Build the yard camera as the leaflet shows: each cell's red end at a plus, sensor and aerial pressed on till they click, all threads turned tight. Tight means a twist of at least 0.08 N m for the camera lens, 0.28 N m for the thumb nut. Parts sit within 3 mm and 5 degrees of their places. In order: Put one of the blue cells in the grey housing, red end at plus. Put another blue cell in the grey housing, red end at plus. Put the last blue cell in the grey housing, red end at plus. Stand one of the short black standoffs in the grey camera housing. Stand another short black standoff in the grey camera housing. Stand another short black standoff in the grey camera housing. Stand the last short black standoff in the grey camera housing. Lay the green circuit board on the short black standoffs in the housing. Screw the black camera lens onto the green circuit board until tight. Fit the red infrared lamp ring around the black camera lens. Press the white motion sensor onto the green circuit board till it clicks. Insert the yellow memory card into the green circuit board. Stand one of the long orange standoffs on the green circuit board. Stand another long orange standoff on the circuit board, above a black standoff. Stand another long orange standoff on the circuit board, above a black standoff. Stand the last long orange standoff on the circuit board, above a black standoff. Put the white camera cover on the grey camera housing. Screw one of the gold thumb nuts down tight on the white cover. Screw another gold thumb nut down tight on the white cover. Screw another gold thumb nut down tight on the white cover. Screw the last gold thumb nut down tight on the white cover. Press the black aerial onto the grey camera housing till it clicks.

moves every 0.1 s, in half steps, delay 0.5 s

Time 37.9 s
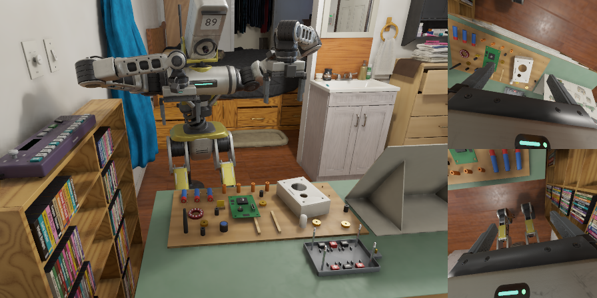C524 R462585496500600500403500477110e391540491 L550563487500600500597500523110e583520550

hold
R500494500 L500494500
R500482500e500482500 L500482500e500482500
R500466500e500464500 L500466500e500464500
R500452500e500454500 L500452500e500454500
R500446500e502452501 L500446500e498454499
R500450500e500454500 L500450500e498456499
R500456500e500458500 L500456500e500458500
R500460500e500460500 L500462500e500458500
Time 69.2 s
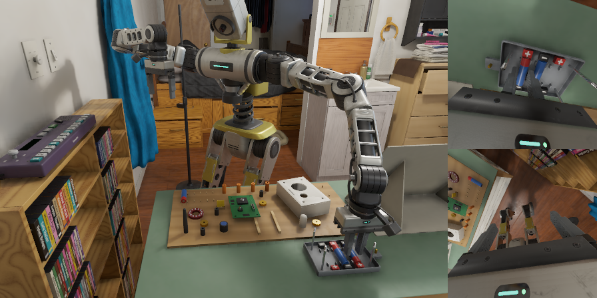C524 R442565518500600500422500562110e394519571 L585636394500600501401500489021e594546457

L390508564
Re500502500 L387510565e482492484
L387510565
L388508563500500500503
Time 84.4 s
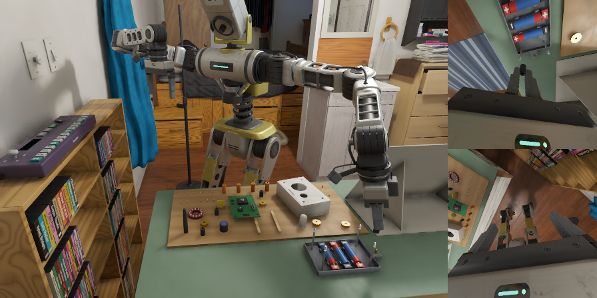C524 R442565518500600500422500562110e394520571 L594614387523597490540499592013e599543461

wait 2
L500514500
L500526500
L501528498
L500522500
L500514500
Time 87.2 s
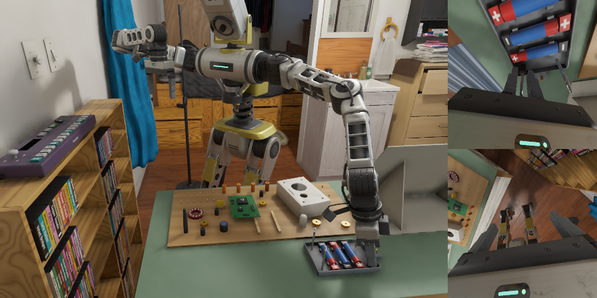C524 R442565518500600500422500562110e394520571 L594639386524596489541500591019e590551455

L471424538502498504500
L452456564504496505500
L436488585505496508503
L427510598503496509500
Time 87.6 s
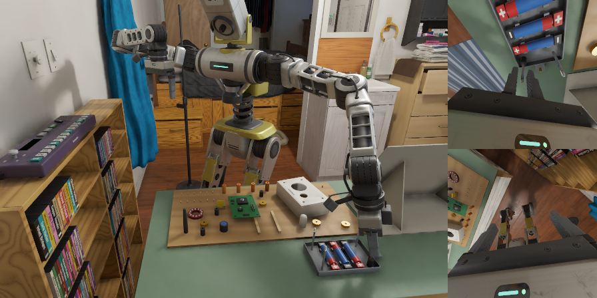C524 R442565518500600500422500562110e394520571 L594626386524596489541500591019e595547458

L425516602505494510500
L423520601506494509500
L423520601506496509503
L422520602505496510500
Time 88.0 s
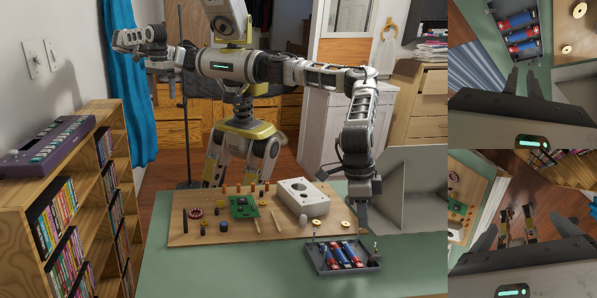C524 R442565518500600500422500562110e394520571 L584616399520597491539501592022e604543466

L424520603505494510500
L425520602506494509500
L423518601505496510503
L423518601505496510500
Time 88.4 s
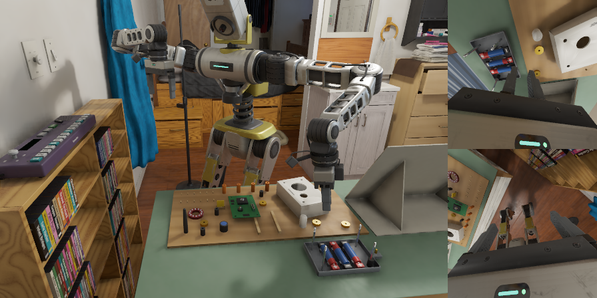C524 R442565518500600500422500562110e394520571 L568619420514599494536501593025e609542471

L426518600505496510500
L431522593503496509500
Re500502500 L438524581503496507500e463512462
L456524557504496505500
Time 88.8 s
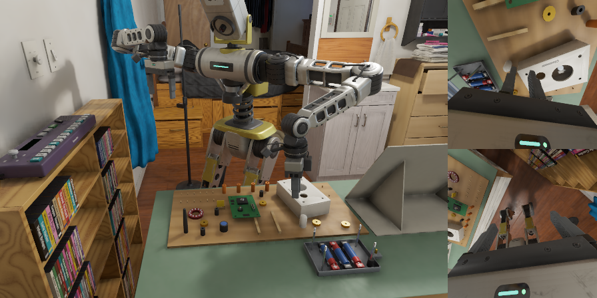C524 R442565518500600500422500562110e394520571 L552623441508600497533501595028e609542471

L476522530502498504500
L492516516
hold
hold
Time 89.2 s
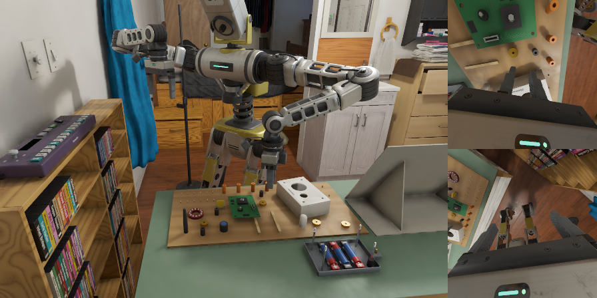C524 R442565518500600500422500562110e394520571 L537627461502600499530500595028e602545464

hold
hold
L499510497
L499518497
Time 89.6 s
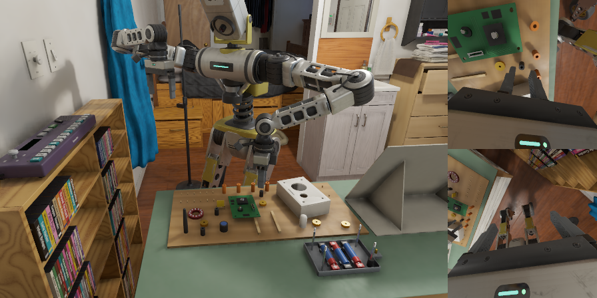C524 R442565518500600500422500562110e394520571 L533630465500600500529500596028e599546461

L500526500
L500528500
L500526500
L500518500
L500510500
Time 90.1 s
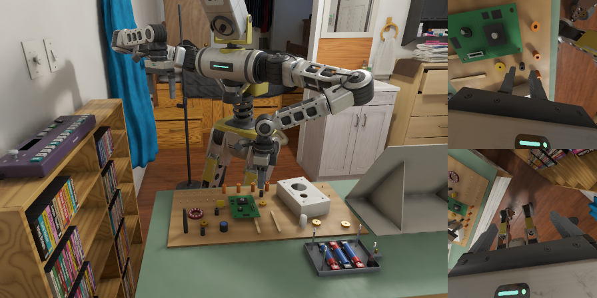C524 R442565518500600500422500562110e394520571 L533632465500600500529500596028e599546461

L500506500
hold
hold
L500498500500500500481
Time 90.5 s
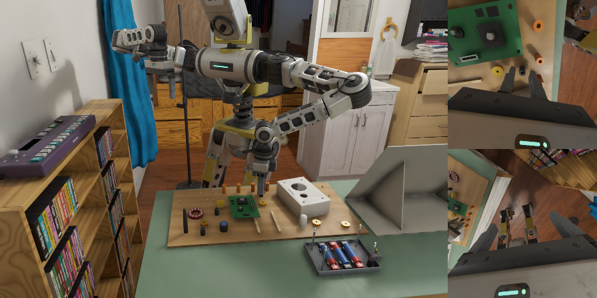C524 R442565518500600500422500562110e394520571 L533637465500600500529500596028e597548459

hold
hold
hold
L500500500500500500496
